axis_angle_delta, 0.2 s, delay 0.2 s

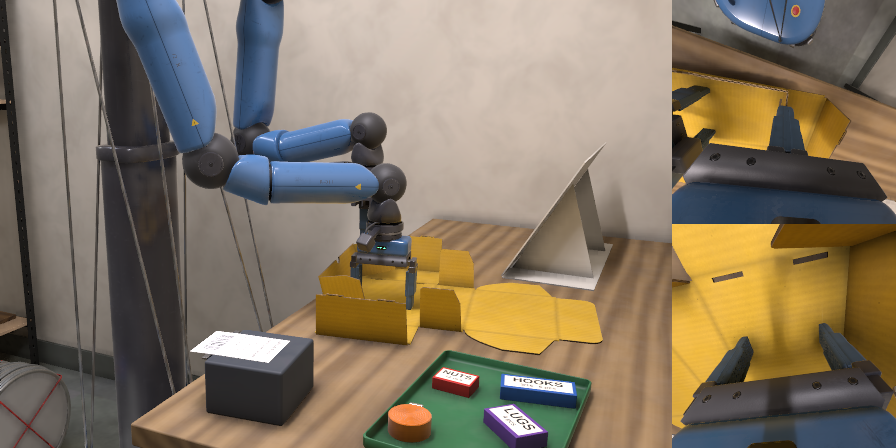R 427 22 15, 0 0 -100, -99 -14 0, 93. L 335 168 95, 1 0 -100, -14 99 0, 0. Base. Camera 851 -1164 454, -39 89 -23, 91 41 1

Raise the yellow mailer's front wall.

right position: -0.1 0.0 -1.5; rotation: -0.27 0.96 -0.04 0.1; gripper: 9.4
left position: -2.2 -0.2 3.6; rotation: 0.10 -1.00 0.00 2.9
base: 0.0 0.0 0.0
